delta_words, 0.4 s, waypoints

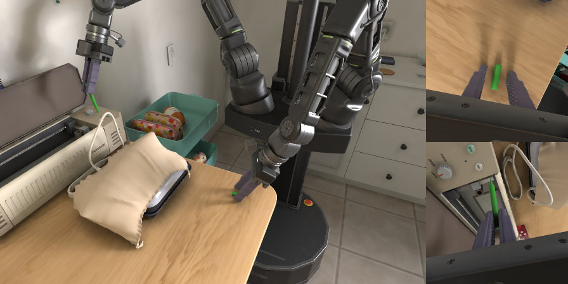R -393 369 814, -23 87 -44, 85 -4 -52, 9. L 80 602 599, -49 87 5, 11 0 99, 36. Camera 620, 0 57 82, 100 0 0

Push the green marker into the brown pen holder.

R left 36 down 18 near 38 tipaway 2 ccw 7 tipleft 14 close 9 L right 8 up 17 near 1 open 24
